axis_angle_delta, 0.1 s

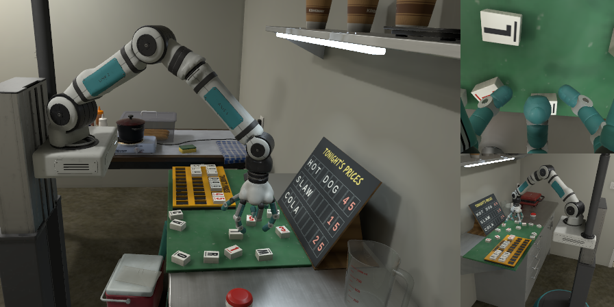R 611 -236 75, 0 1 -100, 67 -74 0, 99, tips 0 -119 127, 112 -36 129, 19 26 147, 13 -17 93, -35 -12 147. Base. Camera 365 -1251 653, 15 93 -32, 99 -14 5

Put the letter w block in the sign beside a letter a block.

position: 1.1 -4.6 -0.3; rotation: -0.57 -0.34 0.75 0.7; gripper: 9.9; thumb: 0.0 0.1 0.0; index: 0.0 0.0 0.0; middle: 0.0 -0.1 0.0; ring: 0.0 0.1 0.0; little: 0.0 0.0 0.0
